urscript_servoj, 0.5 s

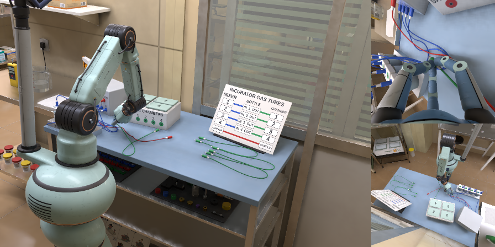R joints -3 38 124 102 45 17, 454 199 61, 27 71 -65, -23 -61 -76, 1, tips 0 -3 144, 11 4 145, -10 4 146. Torso joints 314. Base. Camera -963 -968 897, 80 43 -42, 49 -87 5
servoj([-0.0516, 0.6568, 2.1694, 1.7794, 0.7874, 0.2950])
rq_move(253)
set_thumb([0.000, -0.003, 0.144])
set_index([0.011, 0.004, 0.145])
set_middle([-0.010, 0.004, 0.146])
set_torso([0.314])
set_base([0.000, 0.000, 0.0000])

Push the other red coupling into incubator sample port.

servoj([0.0373, 0.6970, 2.1503, 1.4516, 0.8755, 0.2851])
rq_move(255)
set_thumb([0.000, -0.001, 0.142])
set_index([0.002, 0.001, 0.141])
set_middle([0.000, 0.000, 0.141])
set_base([0.000, 0.000, -0.0001])
